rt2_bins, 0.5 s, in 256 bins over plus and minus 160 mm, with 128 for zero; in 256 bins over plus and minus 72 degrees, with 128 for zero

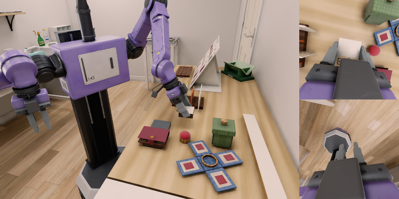R 330 -340 953, 0 -1 -100, -17 -99 1, 26. L 540 169 883, 43 26 -86, 51 -86 0, 60. Base. Camera 961 -382 1303, -68 56 -47, 66 75 -5

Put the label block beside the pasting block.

0 128 128 128 128 128 128 185 91 73 122 128 128 128 120 128 128 128
